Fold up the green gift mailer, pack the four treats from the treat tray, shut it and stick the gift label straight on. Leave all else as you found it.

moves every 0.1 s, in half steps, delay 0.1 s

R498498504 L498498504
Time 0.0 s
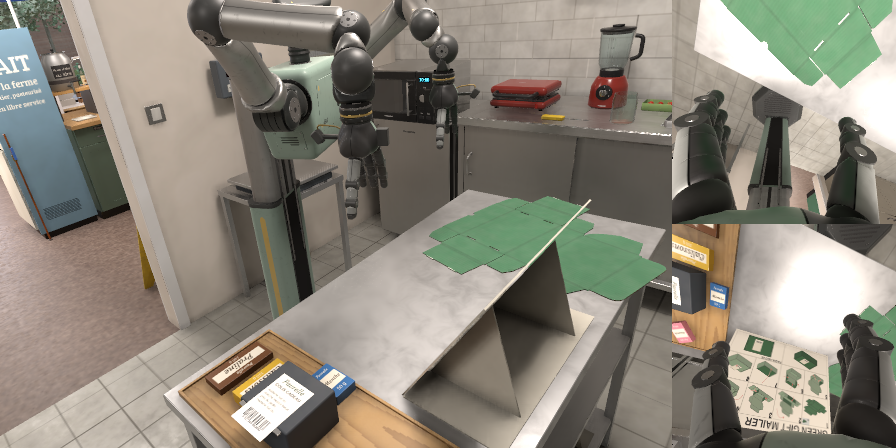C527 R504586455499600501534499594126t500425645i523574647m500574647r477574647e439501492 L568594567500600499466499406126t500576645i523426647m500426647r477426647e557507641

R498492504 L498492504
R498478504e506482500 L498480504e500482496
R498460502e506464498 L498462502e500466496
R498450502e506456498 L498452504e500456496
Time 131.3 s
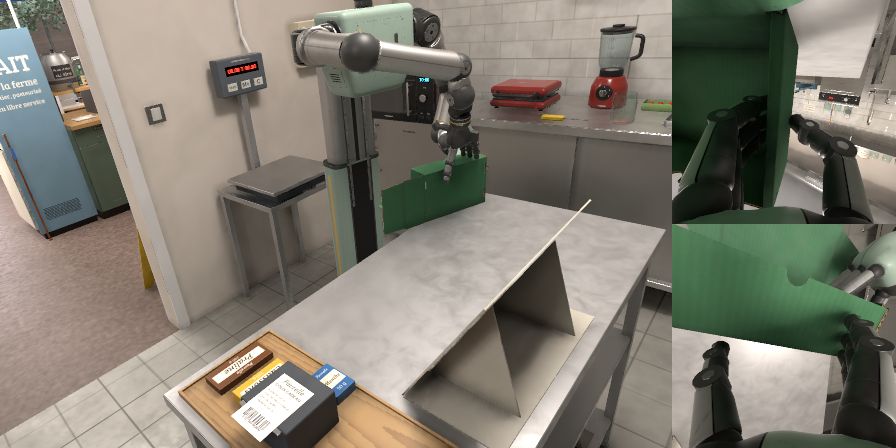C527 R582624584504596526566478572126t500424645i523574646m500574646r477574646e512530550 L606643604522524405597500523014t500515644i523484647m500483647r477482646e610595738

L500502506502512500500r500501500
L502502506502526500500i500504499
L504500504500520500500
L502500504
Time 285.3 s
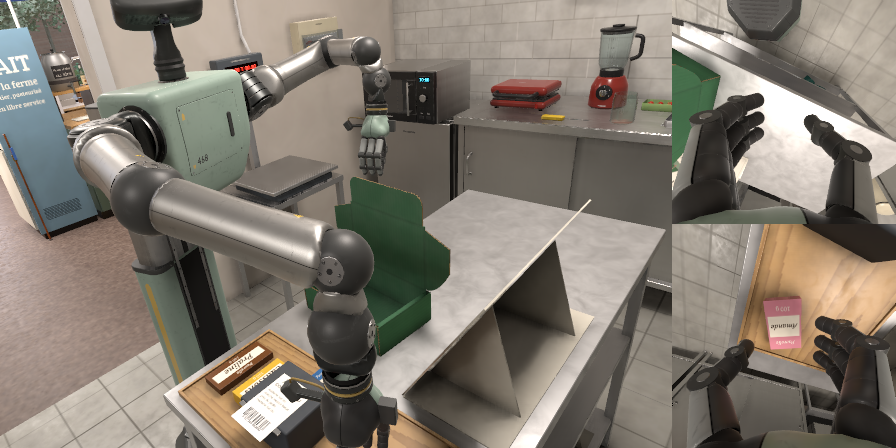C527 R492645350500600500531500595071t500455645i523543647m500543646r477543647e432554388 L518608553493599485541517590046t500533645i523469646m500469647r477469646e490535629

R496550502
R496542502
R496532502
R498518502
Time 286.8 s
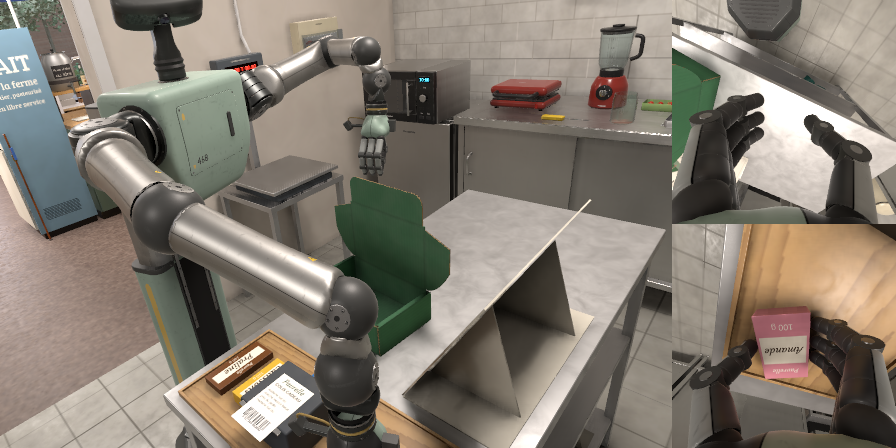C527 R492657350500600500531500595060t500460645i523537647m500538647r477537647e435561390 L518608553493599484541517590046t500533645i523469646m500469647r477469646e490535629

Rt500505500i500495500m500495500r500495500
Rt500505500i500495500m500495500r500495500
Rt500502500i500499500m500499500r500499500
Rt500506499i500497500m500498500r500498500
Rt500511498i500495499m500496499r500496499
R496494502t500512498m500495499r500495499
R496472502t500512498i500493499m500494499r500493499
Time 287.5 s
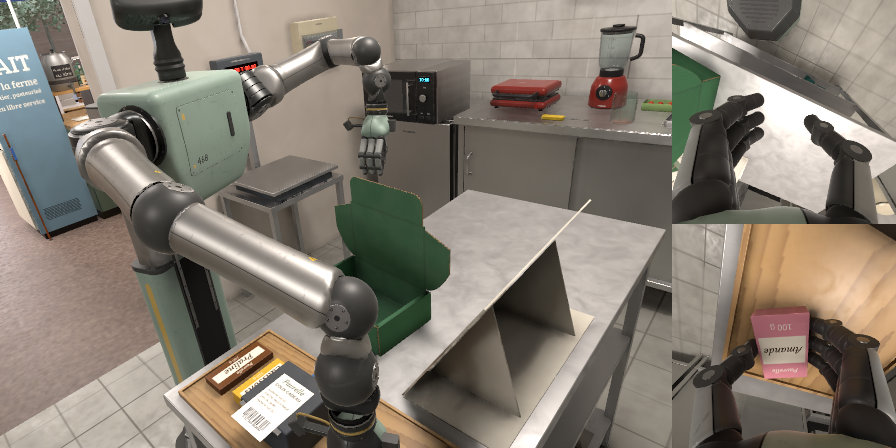C527 R492657350500600500531500595052t500464645i523533647m500533647r477533647e435561390 L518608553493599484541517590046t500533645i523469646m500469647r477469646e490535629

R496444502
R496414502m500494499
R494400506e486436486
R480414524500494500500e460430476
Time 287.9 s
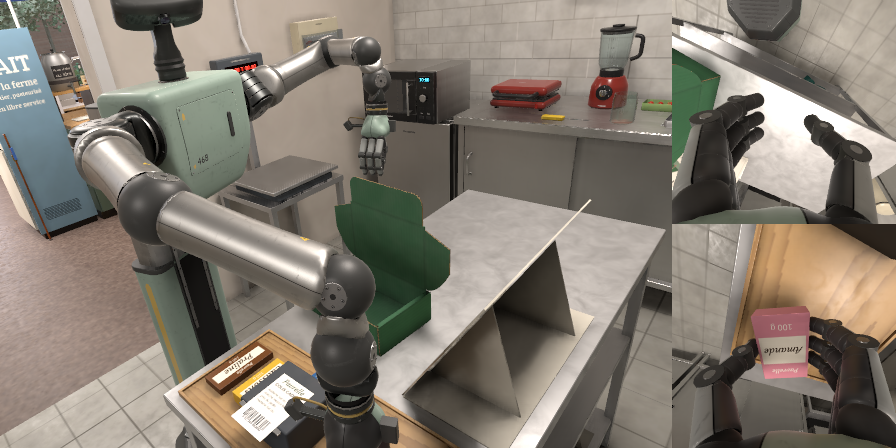C527 R492644350500600500530500595051t500465645i523533647m500533647r477533647e430550387 L518608553493599485541517590046t500533645i523469646m500469647r477469646e490535629

R462442544500486500500e436442467
R447472564500480500500e420462463
R437492581502474500500e420480467
R435500593502472500500e432480477
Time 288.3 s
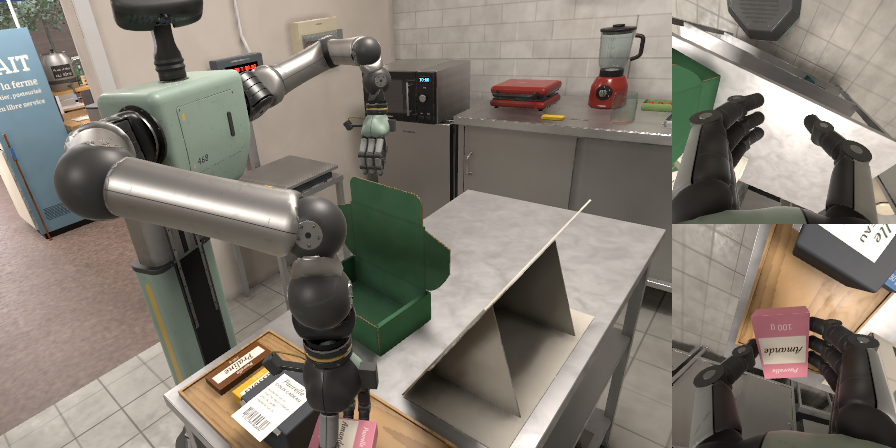C527 R484634361500600499519501598051t500465645i523533647m500533647r477533647e413541379 L518608553493599484541517589046t500533645i523469646m500469647r477469646e490535629

R441500597502472500500e444484484
R453500602502472500500e462492490
R467502604502472502500
R485504608502472502500
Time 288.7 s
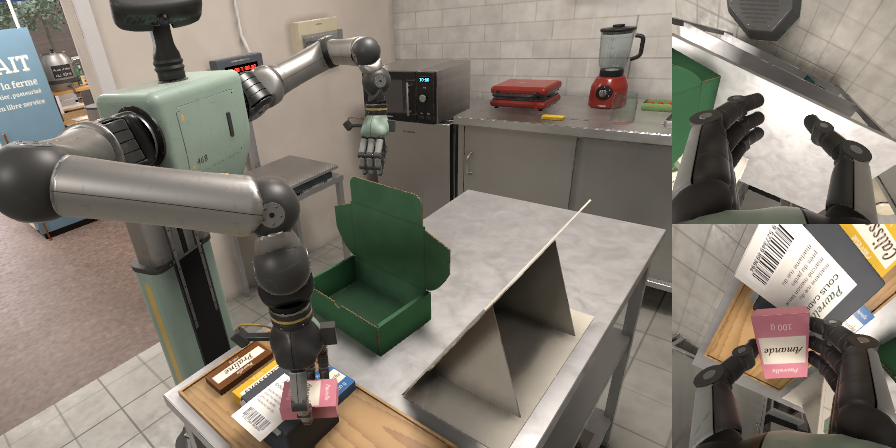C527 R473634378501600500501500600051t500465645i523533647m500533647r477533647e403539376 L518608553493599485541517590046t500533645i523469646m500469647r477469646e490535629

R503504610502472500500
R523502606500472500500
R537502602500472500500e574490527
R549502600502472500500e586490537
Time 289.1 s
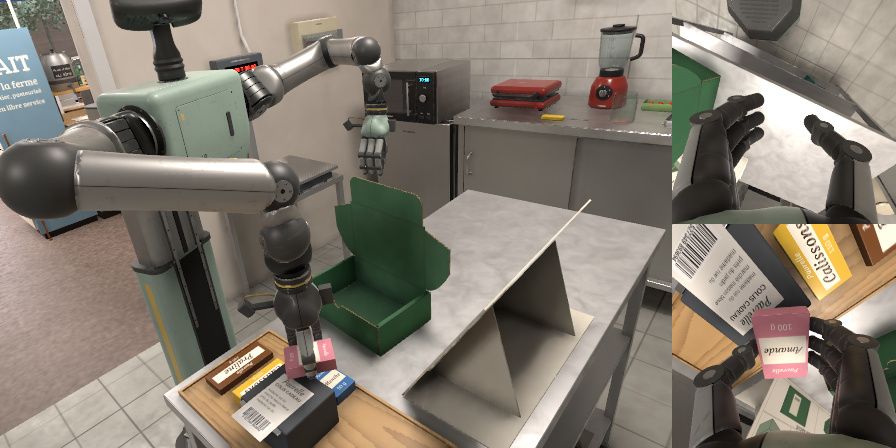C527 R473635401500600500480501598051t500465645i523533647m500533647r477533647e409538378 L518608553493599485541517590046t500533645i523469646m500469647r477469646e490535629

R555500596502472500500e588494543
R559500591500472500500e588496549
R563500589500472500500e588496557
R565500587500472500500
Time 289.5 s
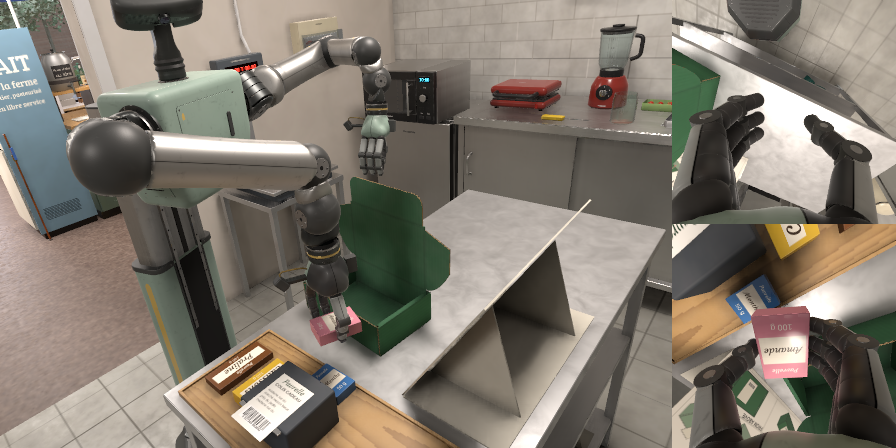C527 R485636422500600500460500591051t500465645i523533647m500533647r477533647e428536387 L518608553493599485541517590046t500533645i523469646m500469647r477469646e490535629

R565498587502472500500
R565498583502472498500
R561498577500474498500
R536498550500484498500
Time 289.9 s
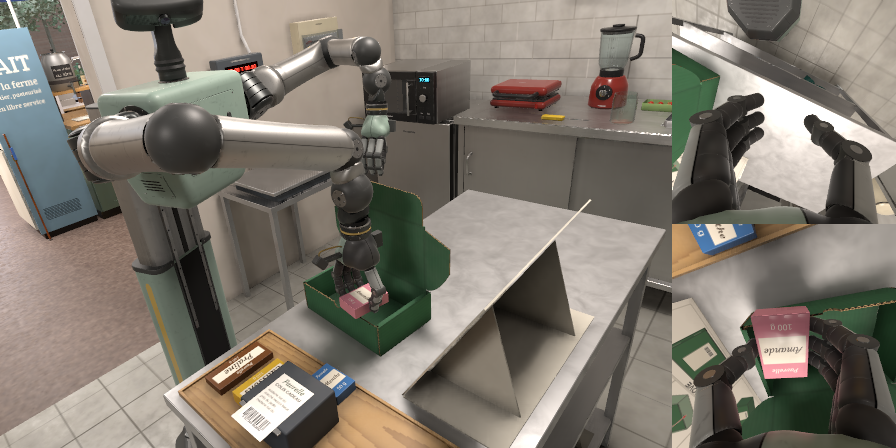C527 R502636443500600500439500579051t500465645i523533647m500533647r477533647e448537405 L518608553493599485541517590046t500533645i523469646m500469647r477469646e490535629

hold
hold
hold
hold
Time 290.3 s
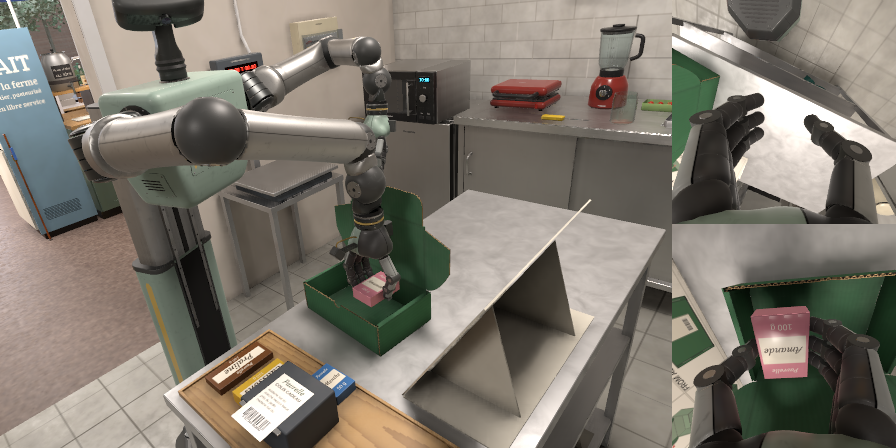C527 R505636447500600500436500577051t500465645i523533647m500533647r477533647e450537406 L518608553493599484541517590046t500533645i523469646m500469647r477469646e490535629

hold
R500498500
R500498498
hold
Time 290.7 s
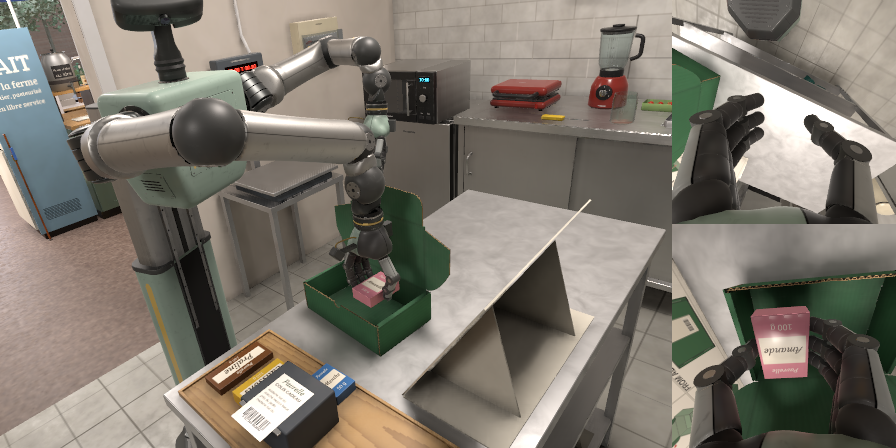C527 R505636447500600500436500577051t500465645i523533647m500533647r477533647e450537407 L518608553493599484541517589046t500533645i523469646m500469647r477469646e490535629

hold
hold
hold
R504540518
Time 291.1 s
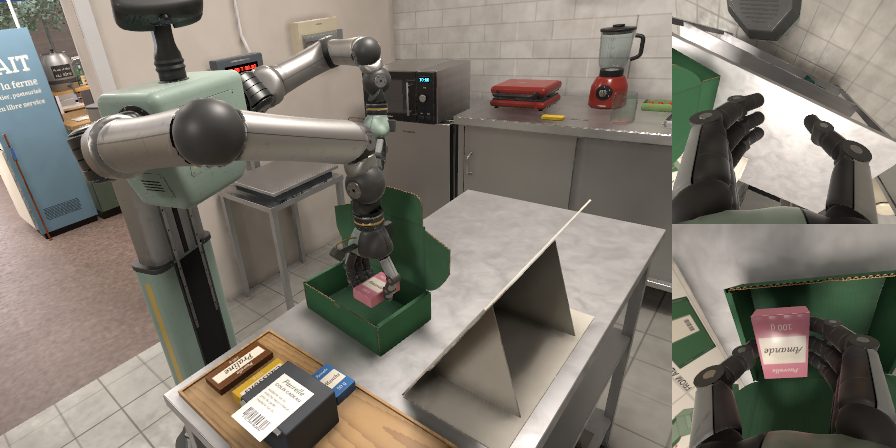C527 R505636447500600500436500577051t500465645i523533647m500533647r477533647e450537406 L518608553493599484541517589046t500533645i523469646m500469647r477469646e490535629

R508580534
R504590528e530550532
R502572512e518540520
R498552502
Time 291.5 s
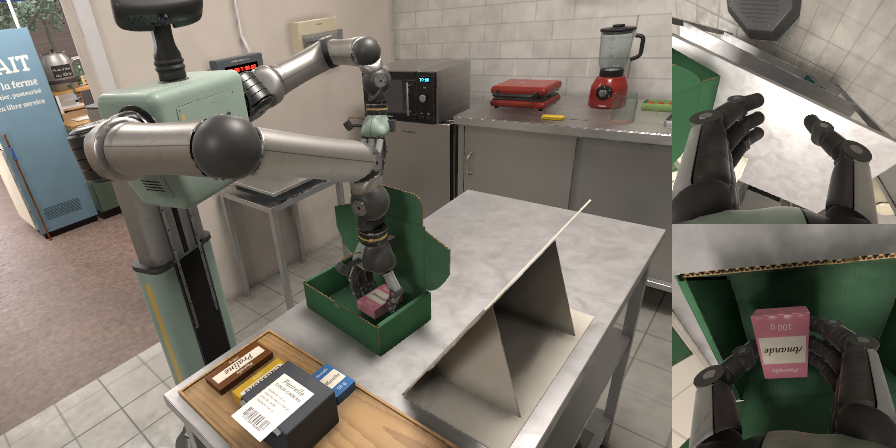C527 R507651452500600500436500577051t500465645i523533647m500533647r477533647e455547412 L519608553493599484541517589046t500533645i523469646m500469647r477469646e490535629

R496536500
R496518500
hold
hold
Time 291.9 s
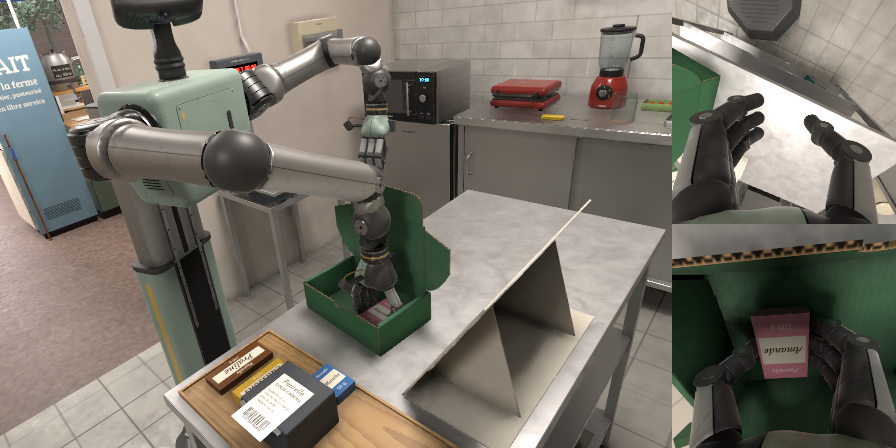C527 R507659452500600500436500577051t500465645i523533647m500533647r477533647e456550413 L518608553493599484541517589046t500533645i523469646m500469647r477469646e490535629

hold
R498498498t500509498i500495499m500495499r500495499
Rt500503500i500498500m500498500r500498500
Rt500499500i500501500m500501500r500501500
hold
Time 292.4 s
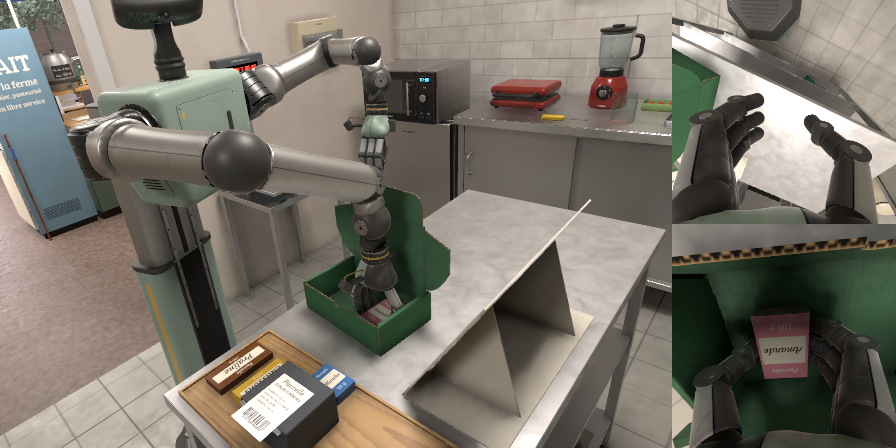C527 R507659452500600500436500577051t500464645i523533647m500533647r477533647e456550413 L518608553493599484541517590046t500533645i523469646m500469647r477469646e490535629

Rt500499500i500501500m500501500r500501500
Ri500501500m500501500r500501500
Rt500497500i500503500m500503500r500503500
Rt500493500i500507500m500507500r500507500
Rm500506500
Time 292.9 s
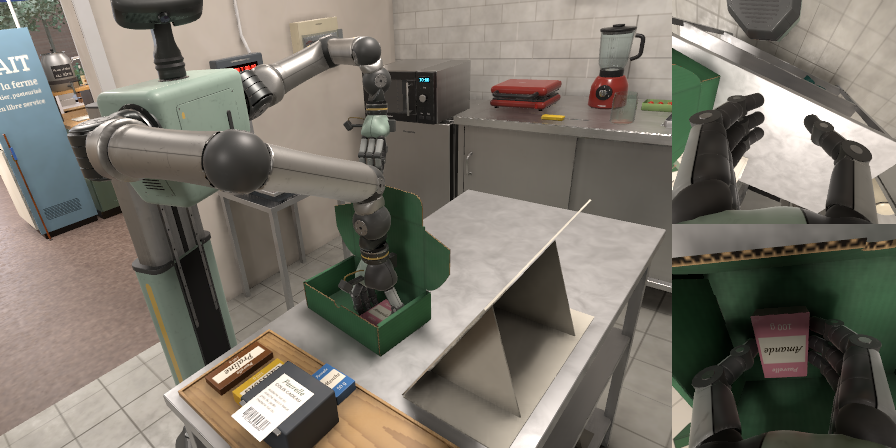C527 R507658452500600500436500577059t500461645i523537647m500537647r477537647e456550413 L518608553493599484541517589046t500533645i523469646m500469647r477469646e490535629

Rt500496500
hold
hold
Rt500499499
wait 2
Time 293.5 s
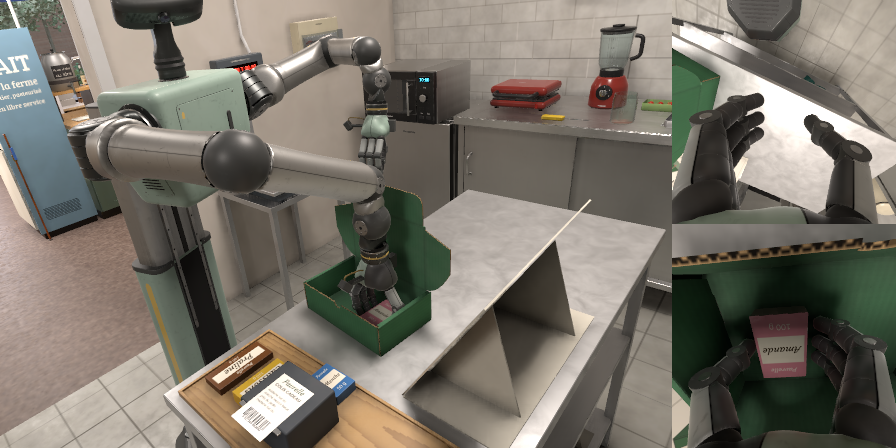C527 R507659452500600500436500577066t500457645i523541647m500541647r477541647e456550413 L518608553493599484541517589046t500533645i523469646m500469647r477469646e490535629

hold
R496472498t500497500i500502500m500503500r500502500
R496442498t500493500i500506500m500506500r500506500
R498418500t500491500i500509499m500509500r500509500
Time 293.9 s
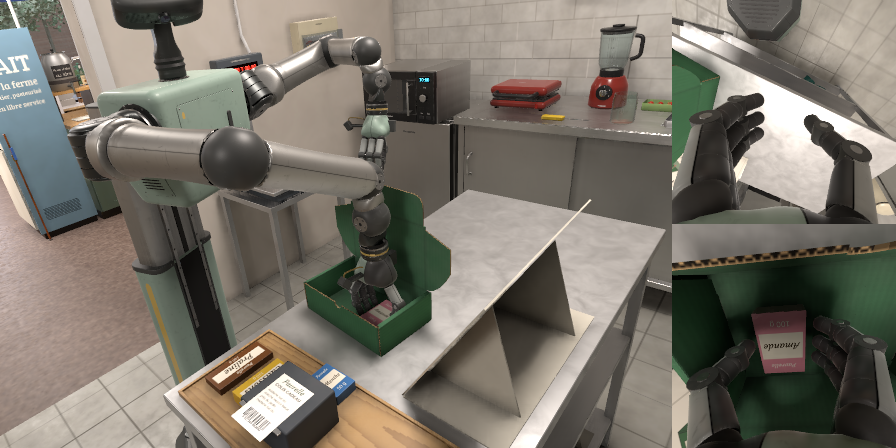C527 R507654452500600500436500577068t500456645i523542647m500542647r477542647e455549412 L518608553493599484541517589046t500533645i523469646m500469647r477469646e490535629

R494408498t500490501i500511500m500511500r500511500
R480422478m500508500
R462450454500498502500t500496500i500504500e464464462
R445476430500496502500e448476444
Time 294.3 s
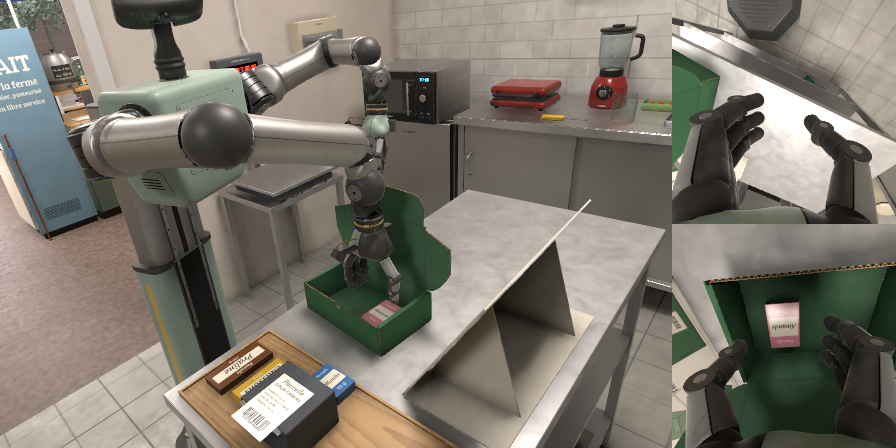C527 R505638449501600500436500577089t500446645i523553647m500552647r477552647e452539408 L518608553493599484541517589046t500533645i523469646m500469647r477469646e490535629

R433492417500494500500e435488435
R429498413500494500500e429492435
R431496413
R433496415500496500500
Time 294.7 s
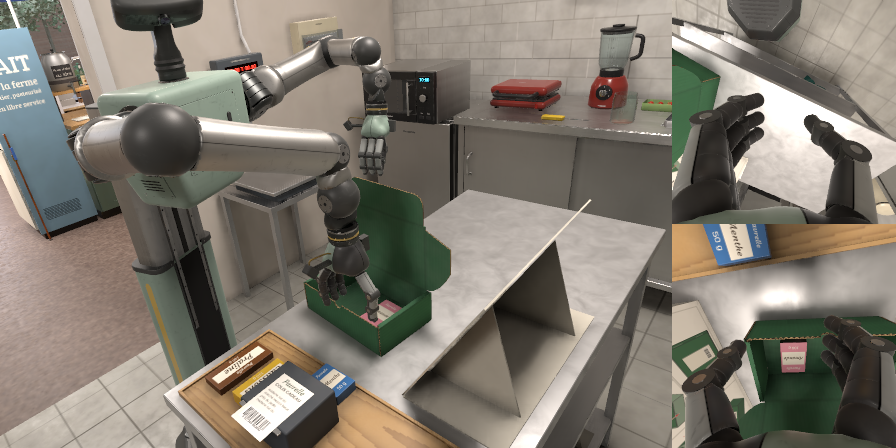C527 R489636429501600500433500574090t500445645i523553647m500553647r477553647e433535391 L518608553493599484541517589046t500533645i523469646m500469647r477469646e490535629

R435496415500496500500
R439496413498496502500
R447494412498496502500
R485490434500494500500e466492486
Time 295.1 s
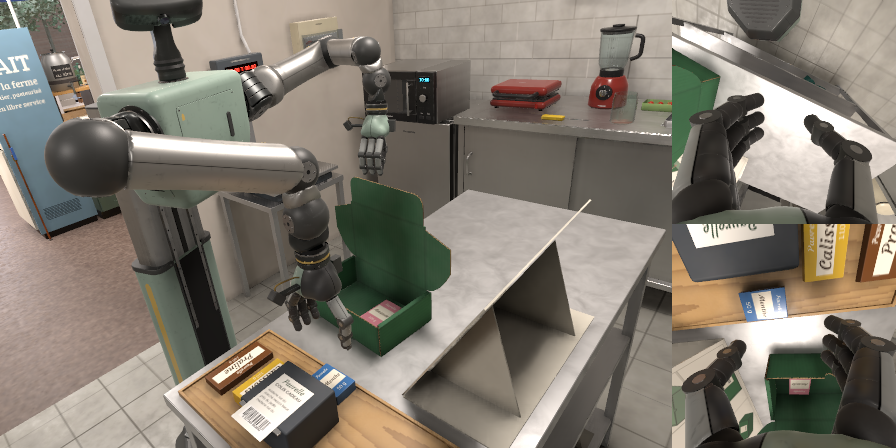C527 R477635411500600500430500572090t500445645i523553647m500553647r477553647e416535381 L518608553493599484541517589046t500533645i523469646m500469647r477469646e490535629

R522490460500494500500
R528492484
hold
hold
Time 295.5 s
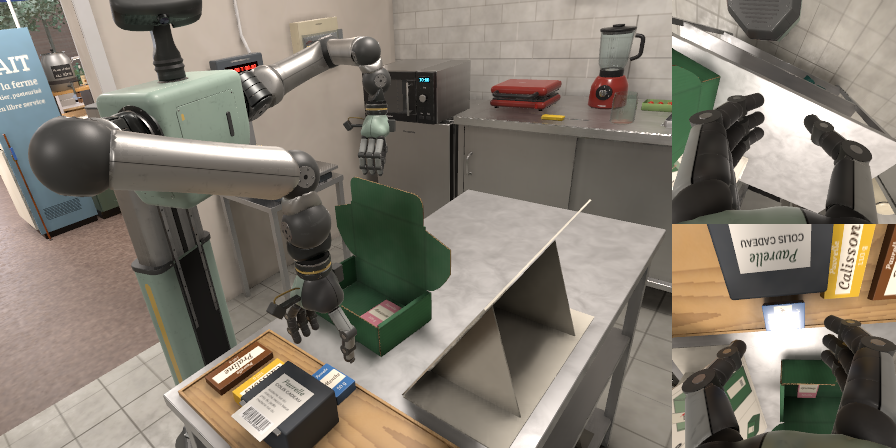C527 R481634406500600500428500570090t500445645i523553647m500553647r477553647e417534382 L519608553493599484541517590046t500533645i523469646m500469647r477469646e490535629

R496498500
R496502498
R498528498
R500556500
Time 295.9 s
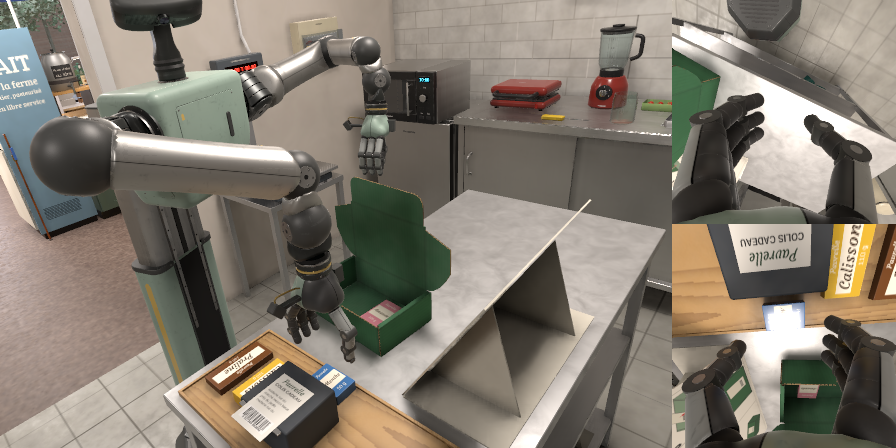C527 R480636405500600500428500570090t500445645i523553647m500553647r477553647e417535381 L518608553493599484541517589046t500533645i523469646m500469647r477469646e490535629

R500566500
R500558500
R498554500
R496548500
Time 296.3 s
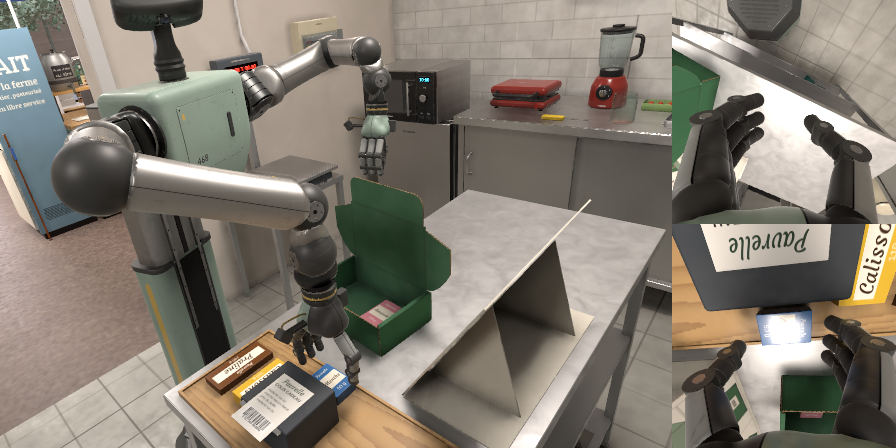C527 R481650405500600500428500570090t500445645i523553647m500553647r477553647e420542382 L518608553493599485541517589046t500533645i523469646m500469647r477469646e490535629

R496542500
R498532500
R498518500
hold
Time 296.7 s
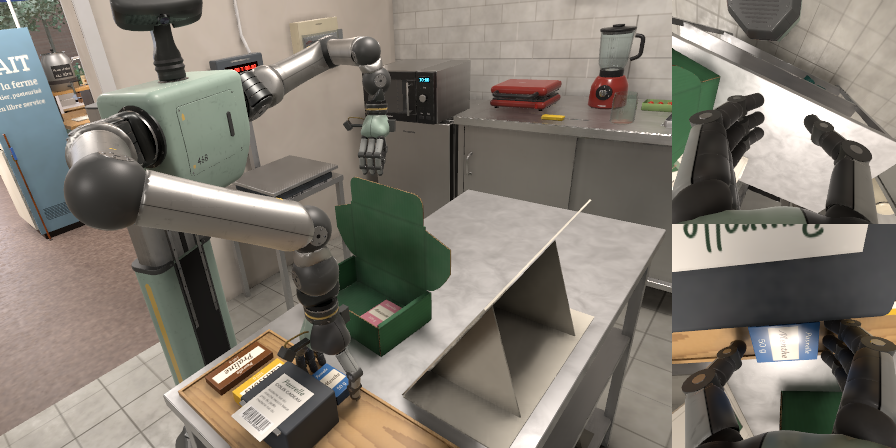C527 R481657405500600500428500570090t500445645i523553647m500553647r477553647e422546382 L518608553493599484541517590046t500533645i523469646m500469647r477469646e490535629

hold
R498502500t500507500i500497500m500497500r500497500
R498504500t500508500i500496500m500496500r500495500
Ri500496500m500495500
R498504500t500502500i500496500m500495500r500494500
